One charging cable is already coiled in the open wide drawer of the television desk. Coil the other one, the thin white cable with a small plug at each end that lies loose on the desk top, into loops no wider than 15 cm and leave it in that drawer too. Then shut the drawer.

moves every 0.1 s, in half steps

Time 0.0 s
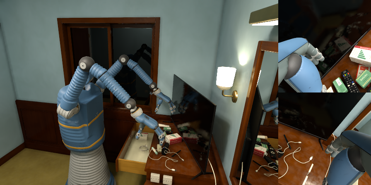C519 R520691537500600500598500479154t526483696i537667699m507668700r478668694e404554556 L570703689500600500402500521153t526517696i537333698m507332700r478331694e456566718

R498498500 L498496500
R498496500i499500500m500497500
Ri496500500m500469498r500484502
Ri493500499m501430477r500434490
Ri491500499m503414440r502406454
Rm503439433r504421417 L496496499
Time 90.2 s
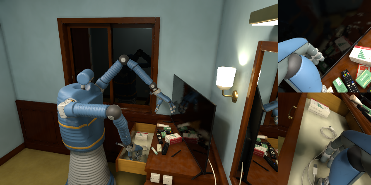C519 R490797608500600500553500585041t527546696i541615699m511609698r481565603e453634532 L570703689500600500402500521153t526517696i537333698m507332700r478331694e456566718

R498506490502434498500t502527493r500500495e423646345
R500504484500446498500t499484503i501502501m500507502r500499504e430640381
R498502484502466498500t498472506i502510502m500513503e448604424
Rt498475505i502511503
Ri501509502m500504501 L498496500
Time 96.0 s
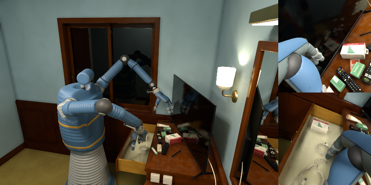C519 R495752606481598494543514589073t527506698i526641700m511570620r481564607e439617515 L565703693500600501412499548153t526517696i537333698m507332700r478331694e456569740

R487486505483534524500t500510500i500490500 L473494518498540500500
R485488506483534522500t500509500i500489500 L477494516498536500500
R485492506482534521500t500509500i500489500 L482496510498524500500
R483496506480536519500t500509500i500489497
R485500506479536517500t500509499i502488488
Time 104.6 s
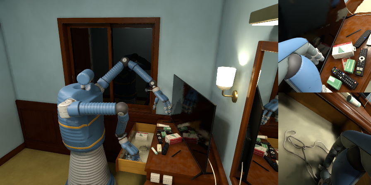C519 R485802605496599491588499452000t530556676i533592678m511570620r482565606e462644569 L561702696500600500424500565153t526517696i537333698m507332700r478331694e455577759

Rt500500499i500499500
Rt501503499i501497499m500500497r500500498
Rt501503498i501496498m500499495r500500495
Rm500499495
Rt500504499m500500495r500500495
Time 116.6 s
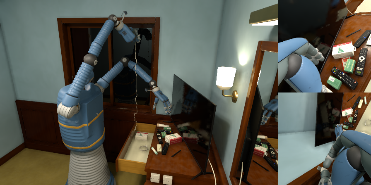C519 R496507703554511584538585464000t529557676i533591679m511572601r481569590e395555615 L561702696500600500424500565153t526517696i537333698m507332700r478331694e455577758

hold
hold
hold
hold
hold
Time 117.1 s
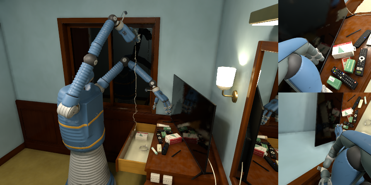C519 R496507703554511584538585464000t529557676i533591679m511572601r481569590e395555615 L561702696500600500424500565153t526517696i537333698m507332700r478331694e455577758

Re510510508
hold
hold
hold
hold
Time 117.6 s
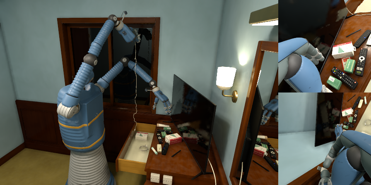C519 R496507703554511584538585464000t529557676i533591679m511572601r481569590e395555614 L561702696500600500424500565153t526517696i537333698m507332700r478331694e455577758

hold
R500534490493502506500
R507568484486504511500
R521600477481506515500
R528612469477504516500
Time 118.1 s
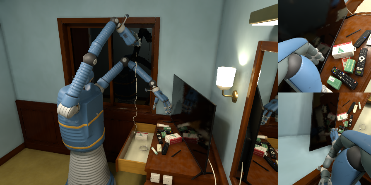C519 R499519701555521581532584457000t529557676i533591679m511572601r481569590e395553609 L561702696500600500424500565153t526517696i537333698m507332700r478331694e455577758

R525618468473504518500
R514618472470502521500
R498616472470502521500e533520509
R481612461470504521500e523508484
R469598435472506521500e512498464
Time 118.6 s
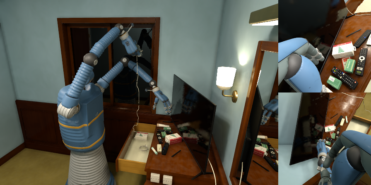C519 R501547694552544573520577439000t529557676i533591679m511572601r481569590e398552601 L561703696500600500424500565153t526517696i537333698m507332700r478331694e455577758

R460582415472506521500e505492458
R452568400474506520500e500492455
R450562397476506520500e497492451
R451556394478506519500e496494448
R451552392480506519500e496494448
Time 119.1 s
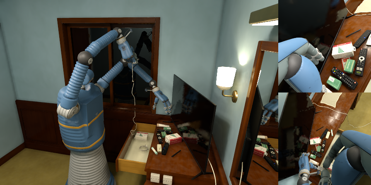C519 R492563671549561562508567427000t529557676i533591679m511572601r481569590e393547583 L561702695500600500424500565153t526517696i537333698m507332700r478331694e455577758

R451550392480506521500e496496448
R451550392482508521500e498498447
R453554392482506521500e500502445
R457558395484506520500e501504442
R460568398485504522500e506508445
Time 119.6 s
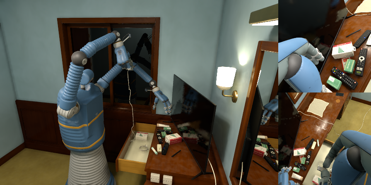C519 R482577647543574552497559419000t529557676i533591679m511572601r481569590e388546565 L561702696500600500424500565153t526517696i537333698m507332700r478331694e455577759

R464574406485502524500e513510450
R466584413483502524500e519514457
R469590419481500525500e524516462
R470594421481500523500e524518464
R469592419481498523500e522518462
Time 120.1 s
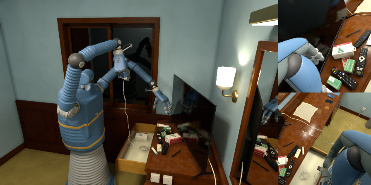C519 R474597628531585542488548413000t529557676i533591679m511572601r481569590e388548551 L561703696500600500424500565153t526517696i537333698m507332700r478331694e455577759

R470586413482498521500e519518457
R471582408482496521500e518520455
R470580406482494521500e518522453
R470578404482492519500e518524453
R470578404482490519500e518526453
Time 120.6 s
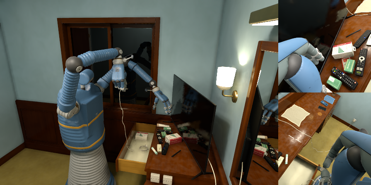C519 R468617607518593532487535407000t529557676i533591679m511572601r481569590e388552538 L561702696500600500424500565153t526517696i537333698m507332700r478331694e455577759

R468578407482488521500e518528453
R470578404480484521500e520530452
R470578406480480521500e522532452
R472574412480474521500e524534451
R475572419483468522500e527536455
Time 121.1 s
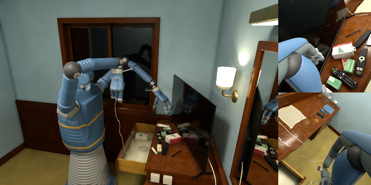C519 R461635586499598521498521402000t529557676i533591679m511572601r481569590e390559525 L561702696500600500424500565153t526517696i537333698m507332700r478331694e455577759

R481566426484464520500e518530463
R490564430486462520500e506520474
R509560430487460515500e509520475
R524556435491460512500e518528471
R524536453493472506500e521526477
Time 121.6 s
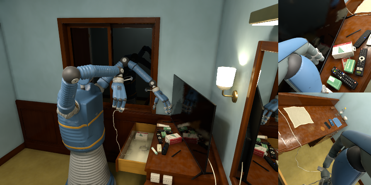C519 R460648572483598511523515404000t529557676i533591679m511572601r481569590e391565516 L561702696500600500424500565153t526517696i537333698m507332700r478331694e455577759

hold
R503500493
hold
R498496500
hold
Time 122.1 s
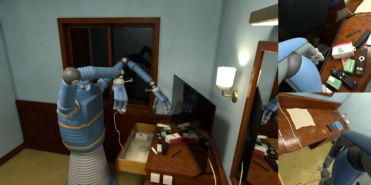C519 R462651569482598508528513405000t529557676i533591679m511572601r481569590e391566515 L561702696500600500424500565153t526517696i537333698m507332700r478331694e455577759

R500498498500500500500
hold
hold
hold
hold
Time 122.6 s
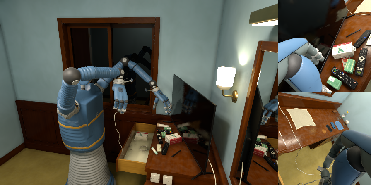C519 R462651569481598508528513405000t529557676i533591679m511572601r481569590e392566515 L561702696500600500424500565153t526517696i537333698m507332700r478331694e455577759

hold
hold
hold
hold
hold
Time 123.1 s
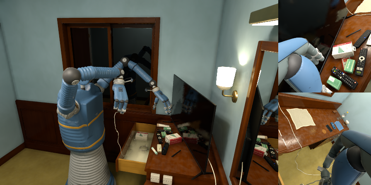C519 R462651569481598508528513405000t529557676i533591679m511572601r481569590e392566515 L561702696500600500424500565153t526517696i537333698m507332700r478331694e455577759

hold
hold
hold
hold
hold
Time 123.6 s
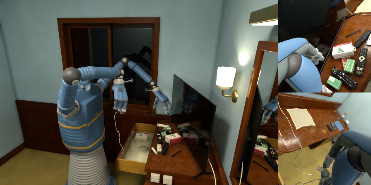C519 R462651569481598508528513405000t529557676i533591679m511572601r481569590e392566515 L561702696500600500424500565153t526517696i537333698m507332700r478331694e455577759

hold
R501500496500498500500
R524512486502490500500
R551526474504480499500
R581538467506470499500e542548468
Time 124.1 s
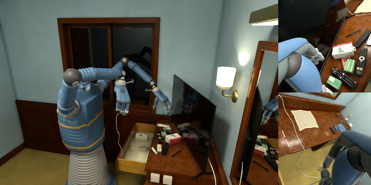C519 R468654566481598508535514408000t529557676i533591679m511572601r481569590e393568513 L561702696500600500424500565153t526517696i537333698m507332700r478331694e455577759

R600544469507462496500e550556466
R609546481507458494500e553554473
R610546495504456491500e552548484
R607542508504456489500e554544492
R603540518503456487500e553542498
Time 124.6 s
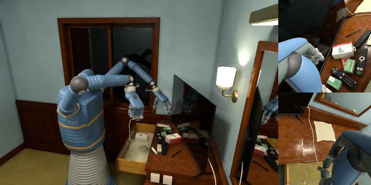C519 R492664564479598505563518424000t529557676i533591679m511572601r481569590e404578509 L561703695500600500424500565153t526517696i537333698m507332700r478331694e455577759

R596538525503456487500e551540501
R587538531504456489500e549540501
R578538535502454489500e548540501
R572536539504454489500e546542502
R566538546504454491500e544542504
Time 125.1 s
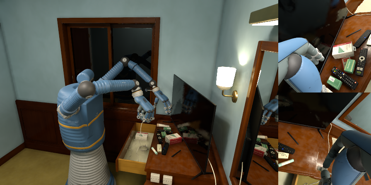C519 R512673571482598500586516451000t529557676i533591679m511572601r481569590e414586510 L561702696500600500424500565153t526517696i537333698m507332700r478331694e455577759

R559538552504456491500e545542506
R551538560505456493500e547542508
R544538566505456493500e547544510
R536538578507456494500e548544514
R529540590507456496500e552546519
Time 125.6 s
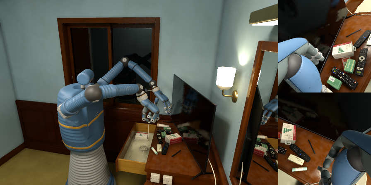C519 R523682586484599497597515483000t529557676i533591679m511572601r481569590e423594513 L561703696500600500424500565153t526517696i537333698m507332700r478331694e455577759

R517542603510456498500e553546525
R509542611510456498500e551546527
R496542616510454498500e549546528
R486540616510454500500e549548528
R477540616512456499500e547550528
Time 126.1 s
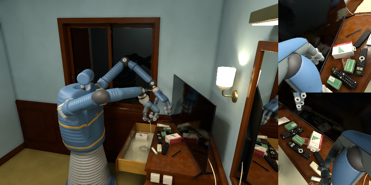C519 R524692611484599496597516519000t529557676i533591679m511572601r481569590e434602519 L561702696500600500424500565153t526517696i537333698m507332700r478331694e455577759

R471542613513456501500e547554528
R466546610513456501500e545558527
R463548607513456501500e546560529
R469554599513456501500e545570527
R481558586512456499500e545576527
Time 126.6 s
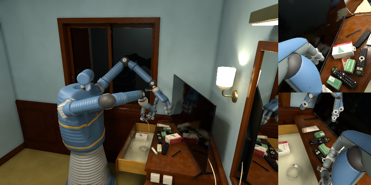C519 R517704634484599497585516551000t529557676i533591679m511572601r481569590e443611526 L561702696500600500424500565153t526517696i537333698m507332700r478331694e455577759

R495560569512456497500e545586525
R506560554511456493500e539590518
R507560541510456491500e531590511
R501560533508458490500e527586512
R487554524506458490500e520580506
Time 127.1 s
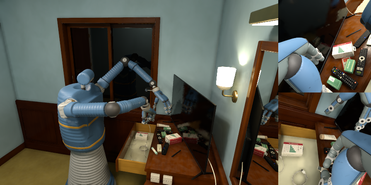C519 R519718645488599497563510577000t529557676i533591679m511572601r481569590e450628530 L561703696500600500424500565153t526517696i537333698m507332700r478331694e455577759

R471550515503456493500e515574503
R454546506501456496500e510566498
R445542500500458498500e505560493
R458530497500472500500e503542497
Re505530503
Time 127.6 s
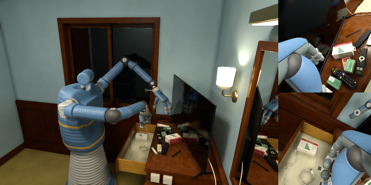C519 R510727646493600494538508592000t529557676i533591679m511572601r481569590e451639528 L561702696500600500424500565153t526517696i537333698m507332700r478331694e455577759

hold
hold
hold
hold
hold
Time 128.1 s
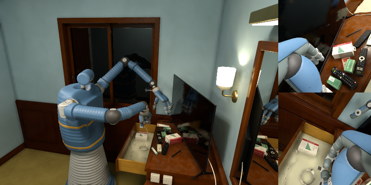C519 R510727646492600494537508592000t529557676i533591679m511572601r481569590e451640528 L561702696500600500424500565153t526517696i537333698m507332700r478331694e455577759

hold
R498496498
hold
hold
hold
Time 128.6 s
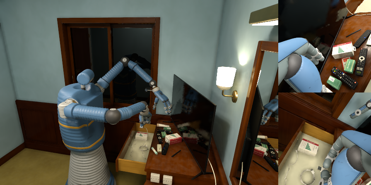C519 R511727646492599494537508592000t529557676i533591679m511572601r481569590e451640528 L561702696500600500424500565153t526517696i537333698m507332700r478331694e455577759

hold
hold
hold
hold
hold
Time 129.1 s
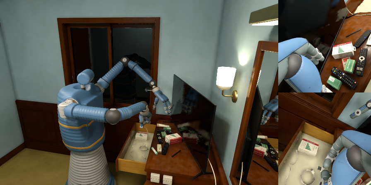C519 R511727646492599494537508592000t529557676i533591679m511572601r481569590e451640528 L561702696500600500424500565153t526517696i537333698m507332700r478331694e455577759

hold
hold
hold
hold
hold
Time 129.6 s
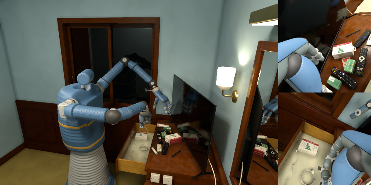C519 R511727646492599494537508592000t529557676i533591679m511572601r481569590e451640528 L561702696500600500424500565153t526517696i537333698m507332700r478331694e455577759

hold
hold
hold
hold
hold
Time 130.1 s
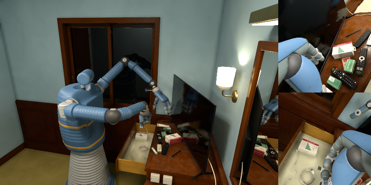C519 R511727646492599494537508592000t529557676i533591679m511572601r481569590e451640528 L561702696500600500424500565153t526517696i537333698m507332700r478331694e455577759

hold
hold
hold
hold
hold
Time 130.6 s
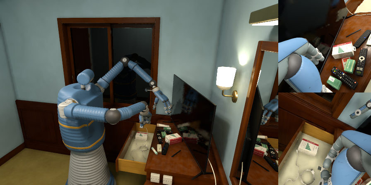C519 R511727646492599494537508592000t529557676i533591679m511572601r481569590e451640528 L561702696500600500424500565153t526517696i537333698m507332700r478331694e455577759

hold
hold
hold
hold
hold
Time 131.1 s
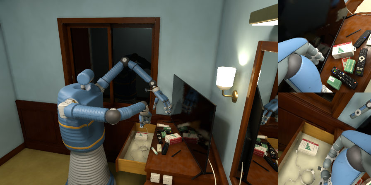C519 R511727646492599494537508592000t529557676i533591679m511572601r481569590e451640528 L561702696500600500424500565153t526517696i537333698m507332700r478331694e455577759

hold
hold
hold
hold
hold
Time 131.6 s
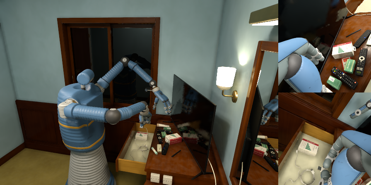C519 R511727646492599494537508592000t529557676i533591679m511572601r481569590e451640528 L561702696500600500424500565153t526517696i537333698m507332700r478331694e455577759

hold
hold
hold
hold
hold
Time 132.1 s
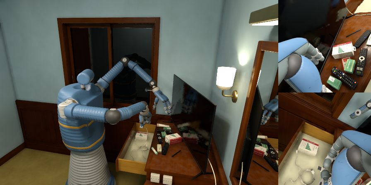C519 R511727646492599494537508592000t529557676i533591679m511572601r481569590e451640528 L561702696500600500424500565153t526517696i537333698m507332700r478331694e455577759

hold
hold
hold
R479508497500486498500
R461520492498474498500
